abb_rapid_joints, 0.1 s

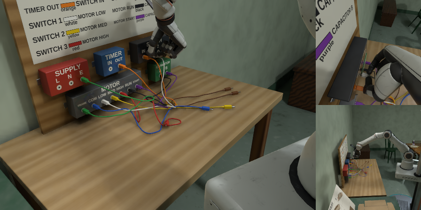R joints 2 45 77 -40 40 96, 853 -64 156, 37 33 -87, 23 -94 -27, 0, tips 20 51 155, 26 78 156, 9 64 89, -15 61 79, -31 59 72. Torso joints 576. Base. Camera -73 384 497, 79 -38 -48, -45 -89 -4
MoveAbsJ [2.3,44.8,76.5,-39.8,40.3,96.4], vmax, fine, tool0;
g_MoveTo 0.0;
Set_thumb [20.5,50.9,154.8];
Set_index [26.5,77.7,155.9];
Set_middle [9.2,64.1,88.9];
Set_ring [-14.7,61.2,79.4];
Set_little [-31.2,59.2,72.0];
Set_torso [576.2];
Set_base [0.0,0.0,0.0];

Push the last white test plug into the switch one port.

MoveAbsJ [1.8,45.6,75.1,-39.8,40.9,96.1], vmax, fine, tool0;
Set_thumb [27.8,73.9,142.7];
Set_index [30.0,58.6,144.3];
Set_middle [9.2,63.5,89.2];
Set_ring [-14.6,61.0,79.4];
Set_little [-30.3,58.8,72.5];
